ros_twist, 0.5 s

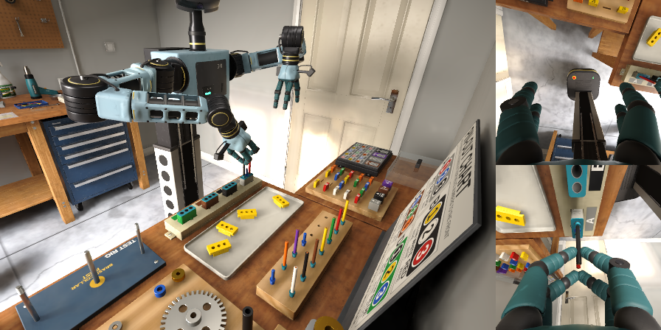R 376 -185 126, 9 57 -82, -98 18 2, 2, tips 19 -8 131, 19 10 131, -19 5 126, -19 -5 126. L 408 68 262, 0 0 -100, 0 -100 0, 112, tips 19 66 131, 19 -66 131, -19 -66 131, -19 66 131. Base. Camera 738 -850 482, -42 78 -46, 88 48 2

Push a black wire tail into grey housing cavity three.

right_twist: {linear: {x: 0.000, y: 0.000, z: 0.000}, angular: {x: 0.00, y: 0.00, z: 0.00}}
right_gripper: {position: 0.034}
right_thumb: {thumb_x: 0.000, thumb_y: -0.058, thumb_z: 0.003}
right_index: {index_x: 0.000, index_y: 0.054, index_z: 0.009}
right_middle: {middle_x: 0.000, middle_y: 0.000, middle_z: -0.004}
right_ring: {ring_x: 0.000, ring_y: 0.002, ring_z: -0.004}
left_twist: {linear: {x: 0.000, y: 0.000, z: 0.000}, angular: {x: 0.00, y: 0.00, z: 0.00}}
left_gripper: {position: 0.112}
left_thumb: {thumb_x: 0.000, thumb_y: 0.000, thumb_z: 0.000}
left_index: {index_x: 0.000, index_y: 0.000, index_z: 0.000}
left_middle: {middle_x: 0.000, middle_y: 0.000, middle_z: 0.000}
left_ring: {ring_x: 0.000, ring_y: 0.000, ring_z: 0.000}
cmd_vel: {linear: {x: 0.000, y: 0.000}, angular: {z: 0.000}}
